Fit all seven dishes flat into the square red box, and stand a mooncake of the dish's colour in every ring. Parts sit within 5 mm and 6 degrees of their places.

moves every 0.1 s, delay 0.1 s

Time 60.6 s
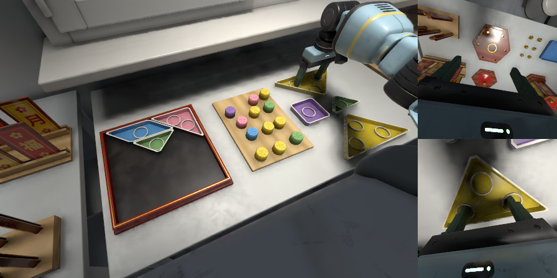C556 R586614395500600500408500461084e592553318 L341541237500600500408500461110e371506170 E477555

hold
hold
hold
hold
R500494501
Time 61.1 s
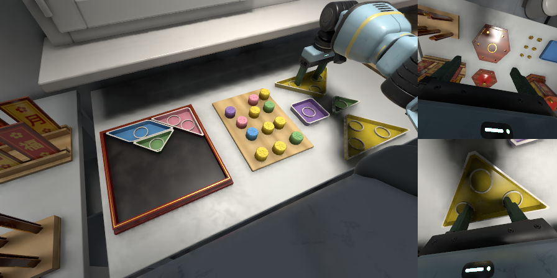C555 R585614396500600500408500461072e591553319 L341541237500600500408500461110e371506170 E477555

R500487501
R500482500500500501504e504489500
R500483499
R500489500500500500500
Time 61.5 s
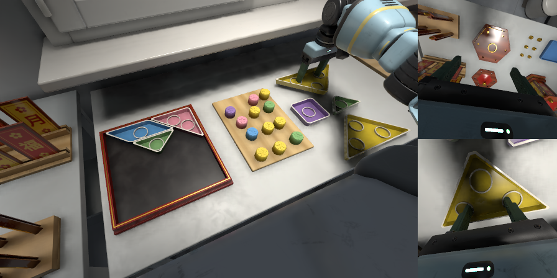C556 R585610395499600500408499461071e592551318 L341541237500600499408500461110e371506170 E477555

hold
hold
hold
hold
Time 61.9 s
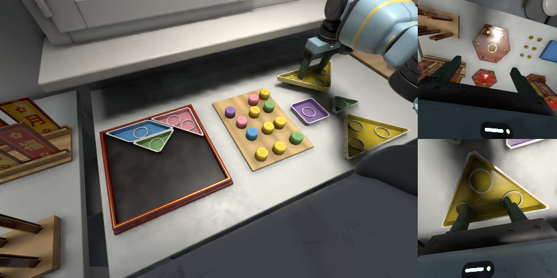C556 R585607396499600500408499461071e592550319 L341541237500600499408500461110e371506170 E477555

hold
R494487496500498500500
R486476491500496500500
R474477483500492500500
R462486475500488500500
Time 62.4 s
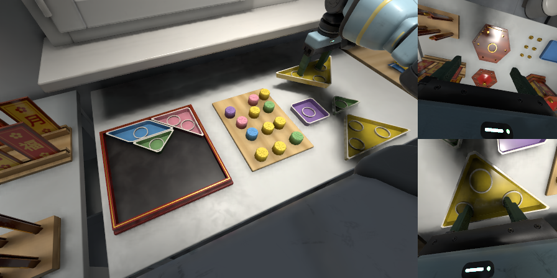C556 R581601393499600500410500457071e595548317 L341541237500600499408500461110e371506170 E477555

R453493470500485500500
R449497468500484500500e508500496
R447499466499483500500e502499499
R446500466499483501500e496502502
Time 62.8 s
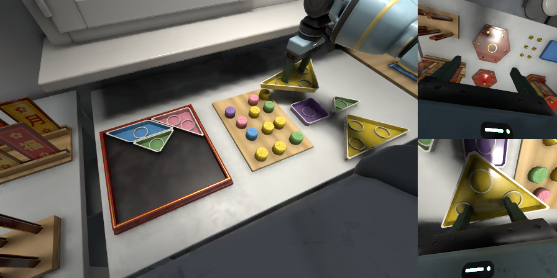C556 R561599380500600501421501438071e602548314 L341541237500600499408500461110e371506170 E477555

R445500466499483501500e492502504
R445500466500483500500
R446499466500483500500
R446499466499483500500
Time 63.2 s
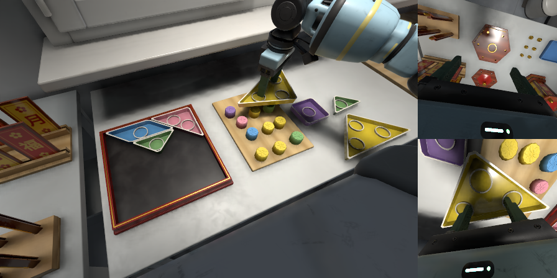C556 R537599365500600501440501420071e599549316 L341541237500600499408500461110e371506170 E477555

R447500467499483500500
R446500467500483501500
R446499466500483501500e467501511
R447499466500483500500e464501510
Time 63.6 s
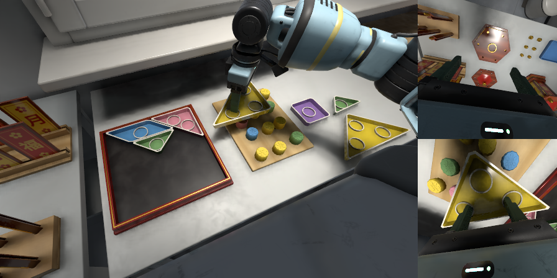C556 R514599350499600500462500407071e587552320 L341541237500600499408500461110e371506170 E477555

R447499466500483500500e459501509
R447500467499483500500e456502507
R446499467500483500500e453501505
R446499467500484500500e451501502
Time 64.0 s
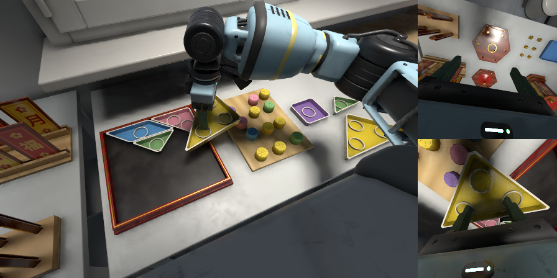C556 R491599336500600500487500401071e570552324 L341541237500600499408500461110e371506170 E477555

R446499466500484500500e449499499
R447500466500483500500
R447499466500483501500
R447499467500483501500
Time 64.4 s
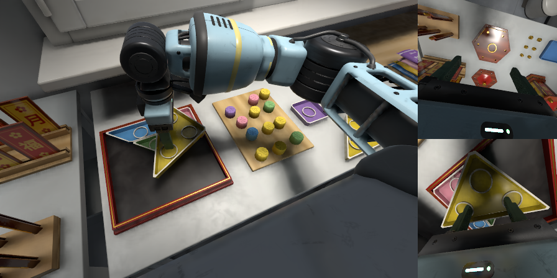C556 R467599321501600500513500401071e547552324 L341541237500600499408500461110e371506170 E477555

R448501468500484500500
R451504469500485500500
R462509475500488501500e463499483
R476514484500492501500
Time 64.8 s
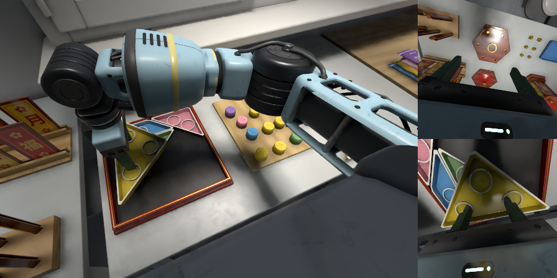C556 R446600307500600500536500407071e524552317 L341541237500600499408500461110e372506170 E477555

R489512494
R497506498500499500500
hold
hold
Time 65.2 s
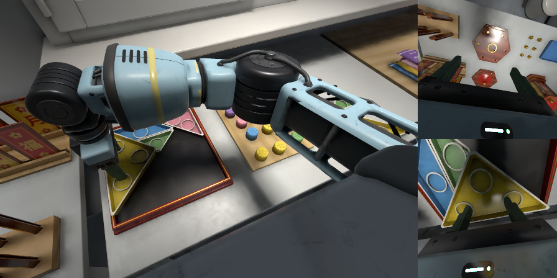C556 R441604304500600500540500409071e518553313 L341541237500600499408500461110e371506170 E477555

R500505500
R500511500
R500513500
R500512500
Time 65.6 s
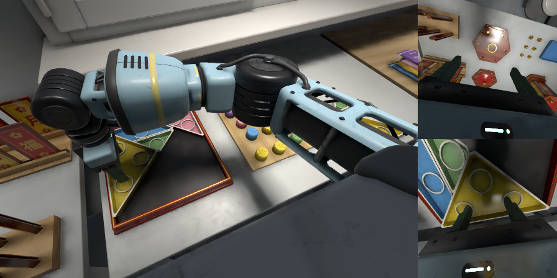C556 R441607304500600500540500409071e518555313 L341541237500600499408500461110e371506170 E477555

R500509500
R500506500500500500510
R500503500500500500509
hold
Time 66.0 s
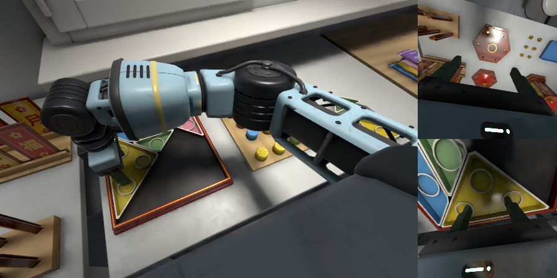C556 R441611304500600500540500409081e518557312 L341541237500600499408500461110e371506170 E477555

hold
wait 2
R502485501
R507472503500500500460
R526474513499500499460
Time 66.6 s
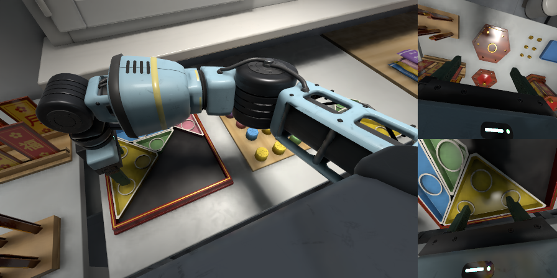C556 R441607304500600500540500409080e518556313 L341541237500600499408500461110e371506170 E477555

R546485522498501499460e544493522
R558493528498501499460e556497523
R560498528498500499467e558500518
R559500527498500499500e558501513
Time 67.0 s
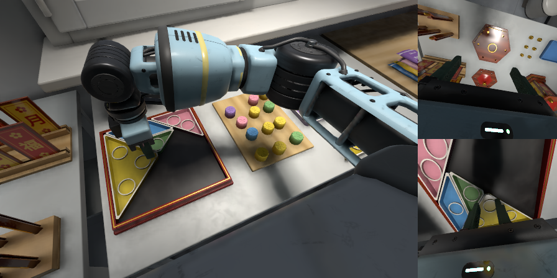C556 R461601314501600498540498408026e535553321 L341541237500600500408500461110e371506170 E477555

R559500527498500499500e557501508
R560500528498500498500e557500504
R560500528498500498500e555498500
R559500528498500499500e554497496
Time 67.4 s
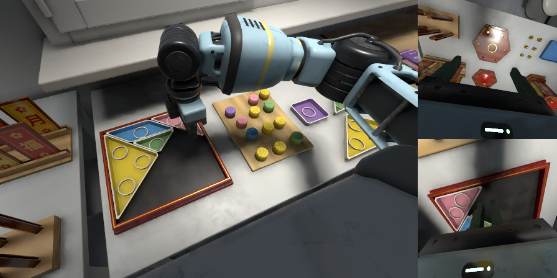C556 R487601326502600495540495408015e560553325 L341541237500600500408500461110e371506170 E477555

R559500527498500499500e550495493
R559500527498500498500
R559500527497500498500
R559500528
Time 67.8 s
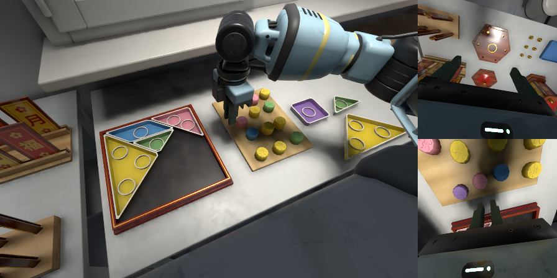C556 R513601338504600492540491409015e583552322 L341541237500600500408500461110e371506170 E477555

R559500528498501499500
R559500528498501499500e533493485
R559500527498500499500e529492485
R559499527498500498500e524494486
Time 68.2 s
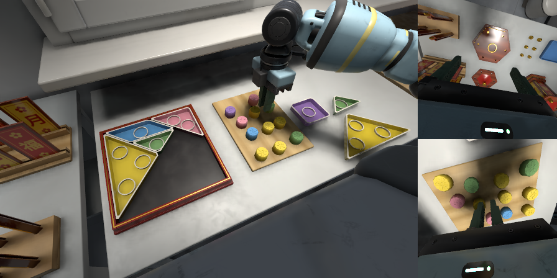C556 R539601350504599489539488409015e600550315 L341541237500600500408500461110e371506170 E477555

R558500527498500498500e519496488
R556502527498500499500e515497490
R551505524e510498494
R536511517499500499500
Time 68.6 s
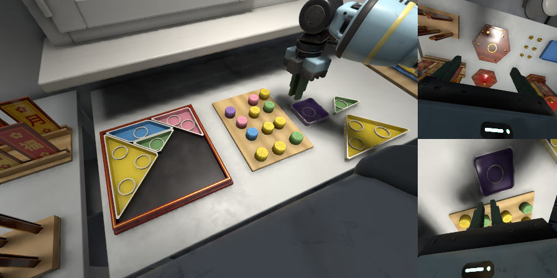C556 R564601362506599485538484409015e608548310 L341541237500600499408500461110e371506170 E477555

R521516510
R508512504
R502504501
R500500500
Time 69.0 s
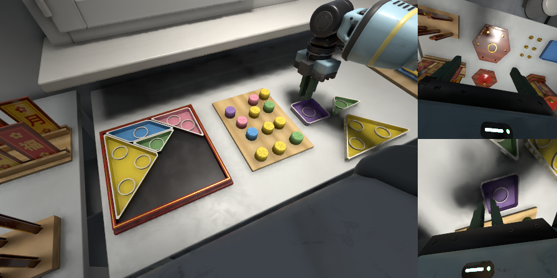C556 R572606365506599485538483409015e610549308 L341541237500600499408500461110e371506170 E477555

hold
R500501500
R499507501
R498513501
R499515500500500501500
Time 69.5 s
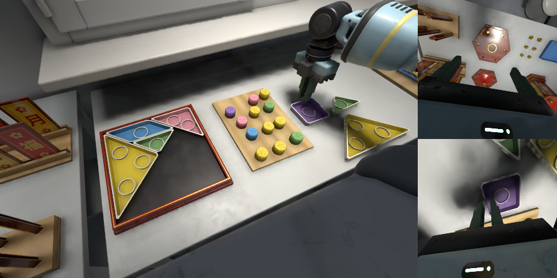C556 R572608366507599485538484409015e610549309 L341541237500600500408500461110e371506170 E477555

R500514500
R500510500
R500506500
hold
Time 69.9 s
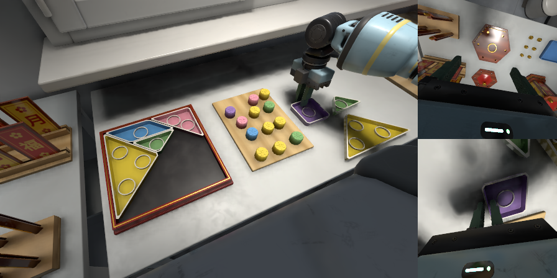C556 R571613366506599485538484409015e609551309 L341541237500600499408500461110e371506170 E477555

hold
R500500500501500500485
hold
R500500500500500500500
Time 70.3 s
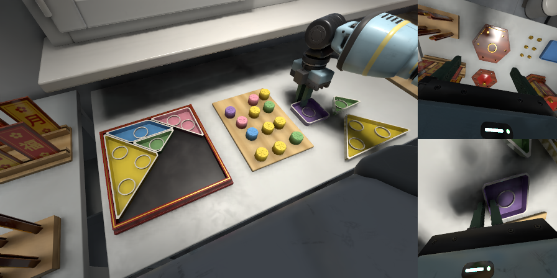C556 R571614366506599486538485409007e609551308 L341541237500600499408500461110e371506170 E477555

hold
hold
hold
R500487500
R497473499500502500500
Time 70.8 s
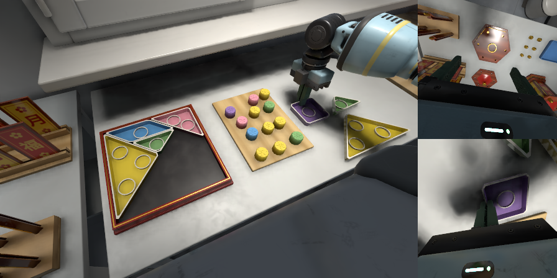C556 R571614366506599485538484409003e609552308 L341541237500600499408500461110e371506170 E477555

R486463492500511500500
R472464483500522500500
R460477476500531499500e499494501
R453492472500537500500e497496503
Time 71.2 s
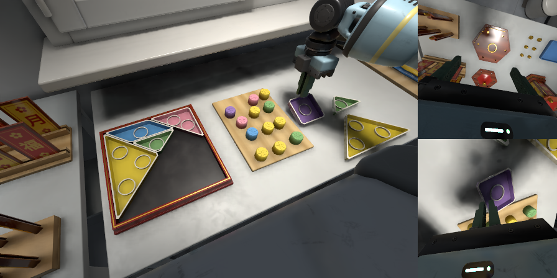C556 R565600362503599485523485404004e610548308 L341541237500600499408500461110e371506170 E477555

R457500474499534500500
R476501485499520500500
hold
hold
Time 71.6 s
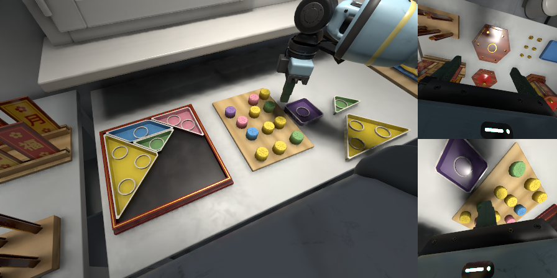C556 R549598352497599485480485403000e609547309 L341541237500600499408500461110e371506170 E477555

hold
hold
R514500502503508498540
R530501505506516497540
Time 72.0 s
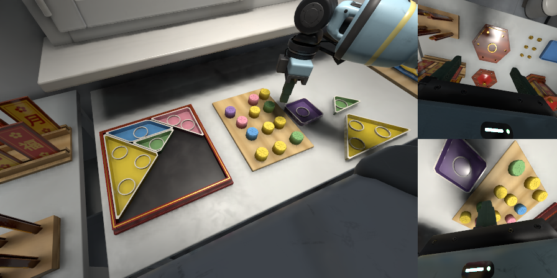C556 R549598352497599485479484403000e609547309 L341541237500600499408500461110e371506170 E477555

R545507507509523496540
R550514508510526496537
R536520506507519497500
R515522503503508499500
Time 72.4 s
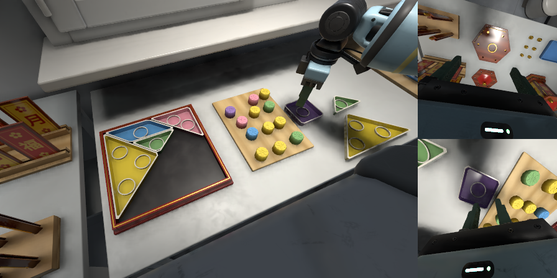C556 R566601355499600497449497414042e620546300 L341541237500600500408500461110e371506170 E477555

R504515501501502500500
hold
hold
R499500500
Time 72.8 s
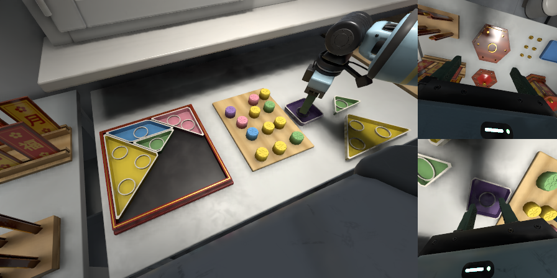C556 R571607356500600500443500418050e622547298 L341541237500600500408500461110e371506170 E477555

hold
hold
R500506500
R500512501
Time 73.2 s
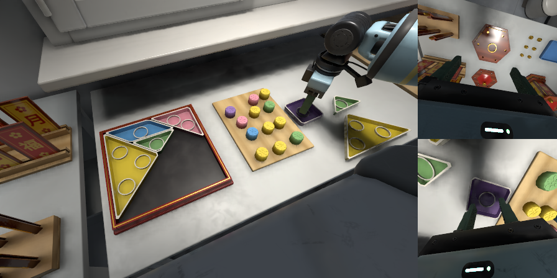C556 R570607356500600500443500418050e622547298 L341541237500600499408500461110e371506170 E477555

R500515501
R500514500
R500510500
R500505500
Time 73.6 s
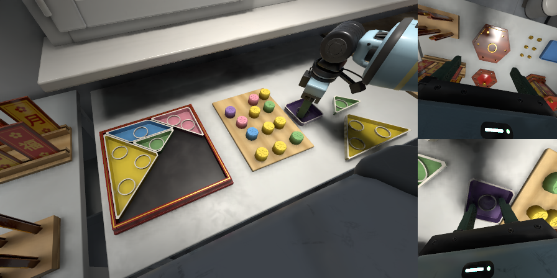C556 R570613356500600500443500418050e621549298 L341541237500600499408500461110e371506170 E477555

hold
hold
R500500500500500500484
hold
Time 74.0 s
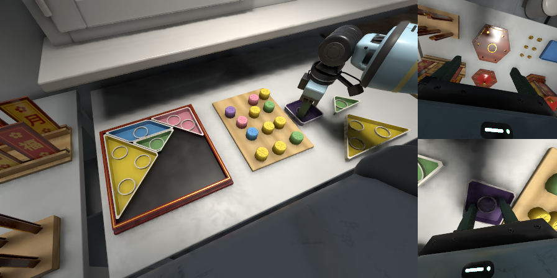C556 R570614356500600500443500418050e621549298 L341541237500600499408500461110e371506170 E477555

hold
R500501500
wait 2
R500490500
R500478500
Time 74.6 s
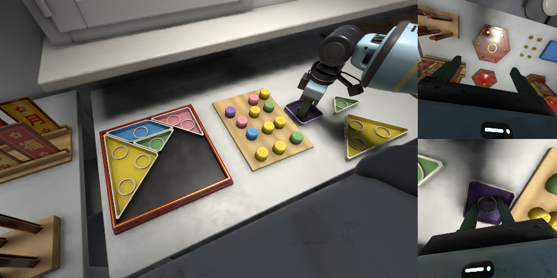C556 R570614356500600500443500418042e621549298 L341541237500600499408500461110e371506170 E477555

R500472501
R500474500
R500484500e501492500
hold
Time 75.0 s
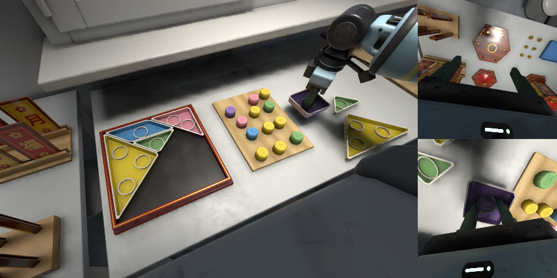C556 R570603356500600500443500418042e622547298 L341541237500600499408500461110e371506170 E477555

hold
hold
R489493496500502500500
R477487491500505500500
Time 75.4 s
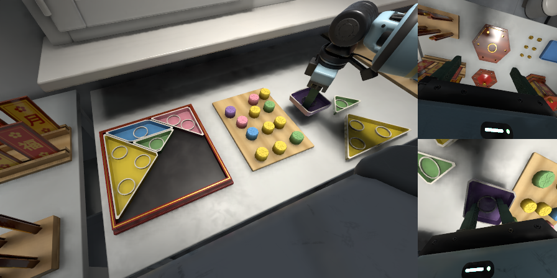C556 R570602356500600500443500418042e622545298 L341540237500600499408500461110e371506170 E477555

R462489485500510499500
R450494481500513500500
R444498478500514500500
R444500478500514500500
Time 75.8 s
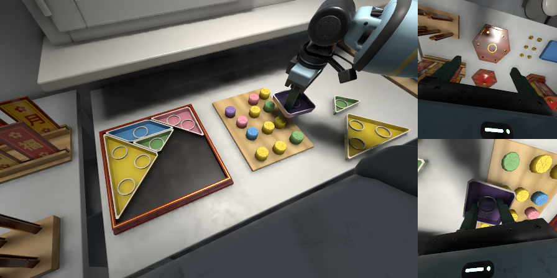C556 R552598349500600500431500428042e617546303 L341540237500600499408500461110e371506170 E477555

R445500478500514500500e470505522
R444500478500514501500e467502522
R444500478500514501500
R444500478500515500500
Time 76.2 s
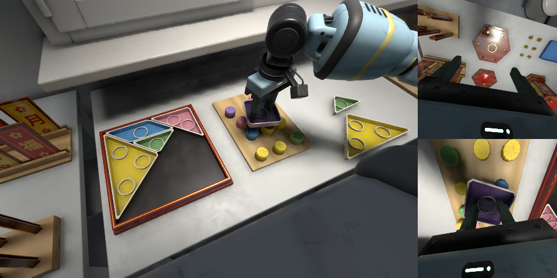C556 R528599339500600500417500444042e603549313 L341541237500600499408500461110e371506170 E477555

R444499479500515500500
R445500479500514501500
R445500478500514501500e450503513
R445500478500514500500e448503510
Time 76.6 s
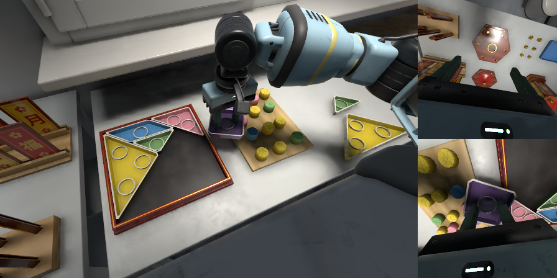C556 R504599330500600500407500463042e583552321 L341541237500600499408500461110e371506170 E477555

R447502479501513500500e448502507
R452506481500512500500
R465511486500509501500
R479515491500506501500
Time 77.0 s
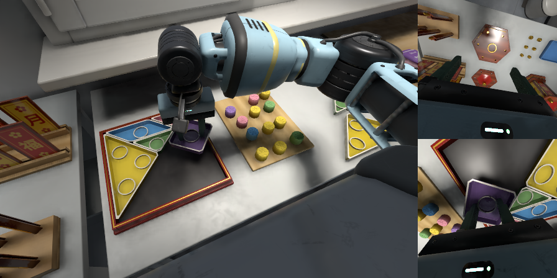C556 R482600321501600500402501481042e561553325 L341541237500600499408500461110e372506170 E477555

R491511497
hold
R500500500
hold
R500501500
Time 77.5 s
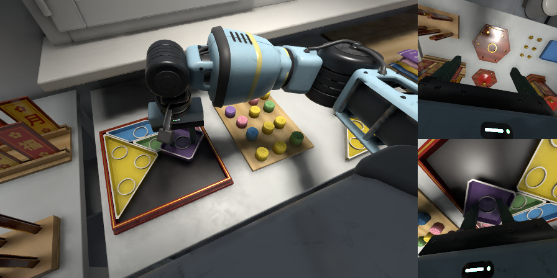C556 R478604320500600500401500484042e555556324 L341541237500600499408500461110e371506170 E477555

R500505502
R500510503500500501500
R500513502
R501512501
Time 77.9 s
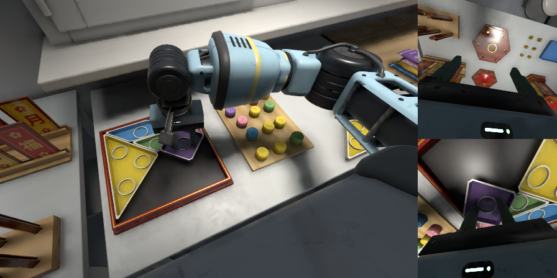C556 R478607320499600500401499484042e556557324 L341541237500600499408500461110e371506170 E477555

R500509500
R500506500500500500510
R500503500500500500507
R500501500
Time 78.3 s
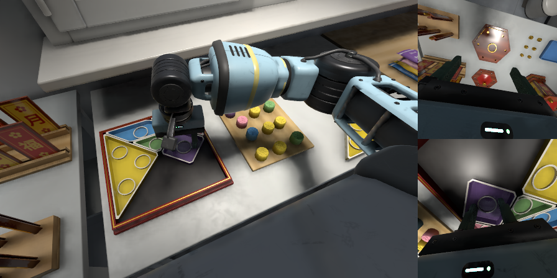C556 R478611321499600500401499484052e556559323 L341541237500600500408500461110e371506170 E477555

hold
hold
hold
R501486500
R506473502500501500466
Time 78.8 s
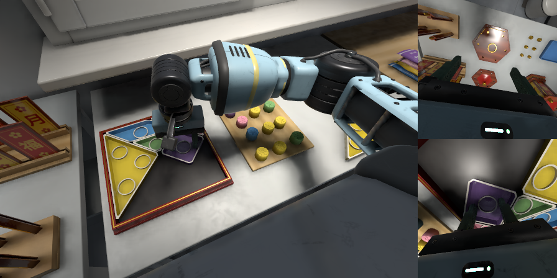C556 R478610320500600500401500484049e556559323 L341541237500600499408500461110e371506170 E477555

R526474510499503499500e524484503
R548484517499505498500e544488501
R559493522499507498500e554492497
R561498522499507498500
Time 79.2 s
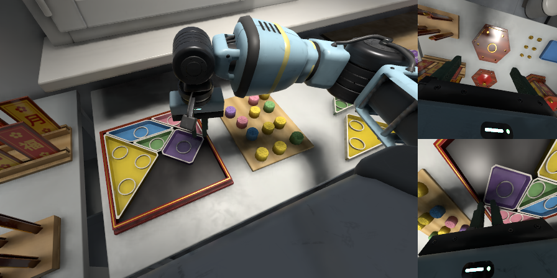C556 R492601326501600499401501490015e566554324 L341541237500600499408500461110e371506170 E477555

R560499522499507497500
R561501522500507497500
R560501522500507497500
R560500522499507497500e544492481
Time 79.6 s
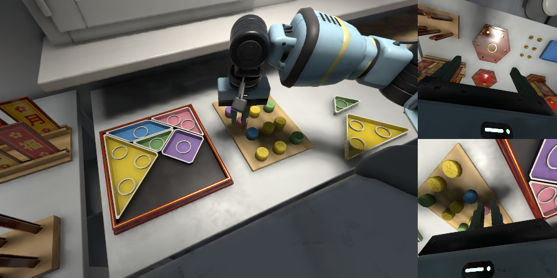C556 R519601335504600498400504501015e589552319 L341541237500600500408500461110e371506170 E477555

R560500522499507497500e540490480
R560500522500507497500
R560500522500507497500
R560500522500506497500
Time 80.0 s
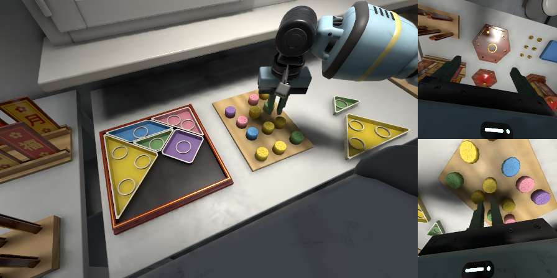C556 R545601345508600497401508511015e607549311 L341541237500600500408500461110e371506170 E477555

R561500522500506497500
R560500522500507497500
R560500522500507497500
R559501522500507497500e513494487
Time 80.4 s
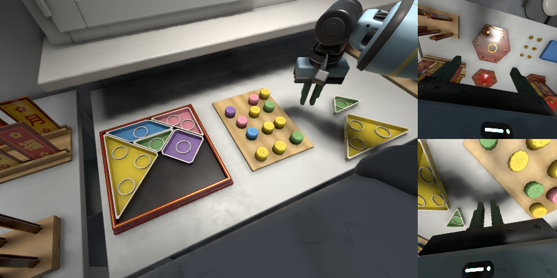C556 R571601355511599495403512521015e618547302 L341541237500600500408500461110e371506170 E477555

R557502521500507497500e509494491
R553504519500506497500
R539510513500504497500
R522514508501502498500
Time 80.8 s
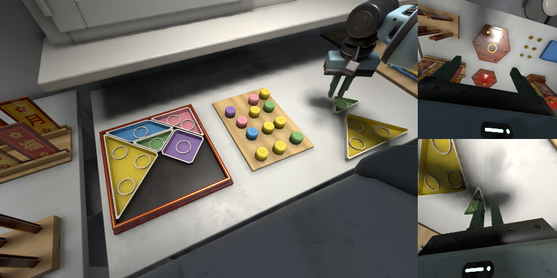C556 R595603363514599494406515530015e622545298 L341541237500600499408500461110e371506170 E477555

R509511504
hold
hold
hold
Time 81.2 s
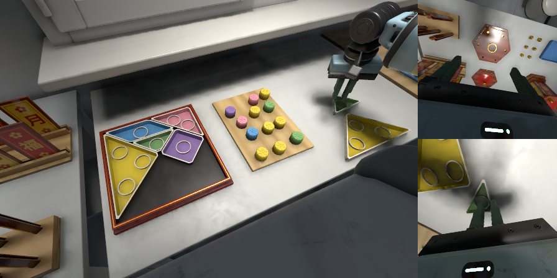C556 R599606365515599494406516531015e622546297 L341541237500600500408500461110e371506170 E477555

R500506502
R500512502
R500514501
R500512501
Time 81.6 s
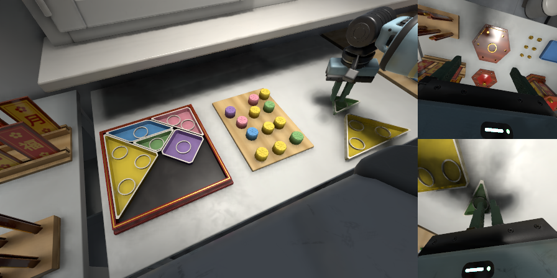C556 R599610365515599494406516531015e622547298 L341541237500600499408500461110e371506170 E477555

R500509500
R500505500
hold
hold
